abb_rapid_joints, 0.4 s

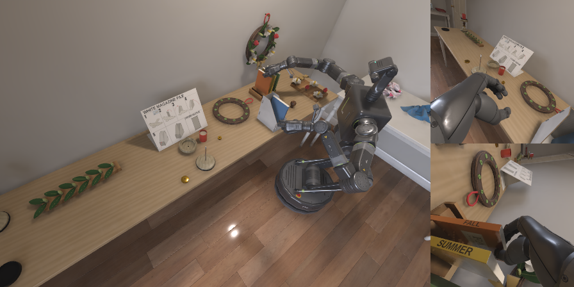R joints 77 66 -68 92 65 -44 -37, 622 -406 1006, 57 -44 -70, 61 79 1, 13, tips 15 32 125, 24 59 126, 6 59 126, -10 40 66, -22 39 60. L joints 59 75 -35 130 64 -62 101, 470 231 1116, 37 -70 -62, -88 -47 0, 24, tips 15 -27 124, 24 -66 126, 7 -67 126, -10 -40 66, -21 -39 59. Torso joints 271. Base. Camera 670 1165 1961, 13 -61 -78, -96 -26 4
T_ROB_R: MoveAbsJ [77.5,66.1,-68.2,91.9,65.0,-43.6,-36.8], vmax, fine, tool0;
T_ROB_R: g_MoveTo 12.6;
T_ROB_R: Set_thumb [14.8,31.8,125.1];
T_ROB_R: Set_index [23.8,59.4,126.2];
T_ROB_R: Set_middle [6.2,59.5,125.8];
T_ROB_R: Set_ring [-10.1,40.2,65.8];
T_ROB_R: Set_little [-21.7,38.7,59.6];
T_ROB_L: MoveAbsJ [59.1,74.6,-34.6,130.1,63.8,-61.6,101.2], vmax, fine, tool0;
T_ROB_L: g_MoveTo 24.3;
T_ROB_L: Set_thumb [14.8,-27.4,124.3];
T_ROB_L: Set_index [23.9,-66.5,125.8];
T_ROB_L: Set_middle [6.9,-66.8,125.8];
T_ROB_L: Set_ring [-10.3,-39.9,66.0];
T_ROB_L: Set_little [-21.2,-38.9,59.4];
Set_torso [270.7];
Set_base [0.0,0.0,0.0];

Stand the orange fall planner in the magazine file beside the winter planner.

T_ROB_R: MoveAbsJ [78.8,66.1,-67.6,92.2,65.9,-45.4,-37.2], vmax, fine, tool0;
T_ROB_R: g_MoveTo 0.0;
T_ROB_R: Set_thumb [20.1,70.7,104.9];
T_ROB_R: Set_index [20.5,40.9,117.1];
T_ROB_R: Set_middle [4.7,41.9,115.7];
T_ROB_R: Set_ring [-10.0,40.2,61.3];
T_ROB_R: Set_little [-20.2,39.5,55.2];
T_ROB_L: MoveAbsJ [59.1,74.7,-34.6,130.1,63.9,-61.5,101.2], vmax, fine, tool0;
T_ROB_L: g_MoveTo 24.5;
T_ROB_L: Set_thumb [14.8,-27.2,124.3];
T_ROB_L: Set_index [23.3,-66.3,125.8];
T_ROB_L: Set_ring [-10.3,-39.8,65.9];
T_ROB_L: Set_little [-21.6,-38.8,59.5];
Set_base [0.0,-0.1,0.0];
